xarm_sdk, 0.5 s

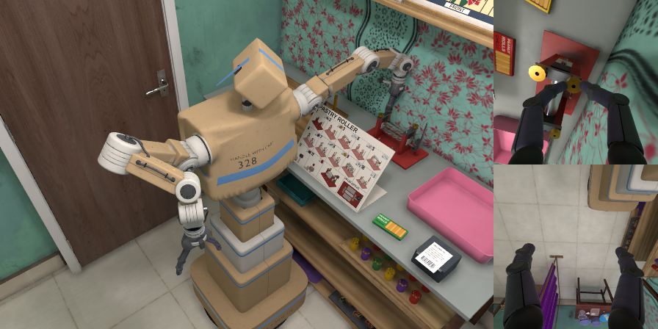R 274 -383 229, 0 0 -100, 0 100 0, 126, tips 0 -74 146, 0 74 147. L 73 804 165, 1 -4 -100, -35 94 -4, 18, tips 0 14 144, 0 -20 146. Base. Camera 961 -687 1345, -58 42 -69, 60 80 -2
right.set_servo_cartesian([273.6, -382.7, 228.7, 180.0, -0.1, 180.0])
right.set_gripper_position(850)
right.move_thumb(0.0, -74.4, 146.1)
right.move_index(0.0, 73.6, 146.7)
left.set_servo_cartesian([72.7, 804.0, 165.2, -177.5, -0.2, -159.6])
left.set_gripper_position(119)
left.move_thumb(0.0, 13.9, 144.2)
left.move_index(0.0, -20.3, 146.0)
base.move(0.0, 0.0, 0.0)

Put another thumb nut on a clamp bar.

right.set_servo_cartesian([273.8, -383.0, 228.7, 180.0, -0.1, 180.0])
left.set_servo_cartesian([76.5, 802.9, 164.3, -177.3, 0.1, -221.9])
left.set_gripper_position(18)
left.move_thumb(0.0, -16.3, 125.8)
left.move_index(0.0, 26.0, 115.5)
base.move(0.1, 0.0, 0.0)
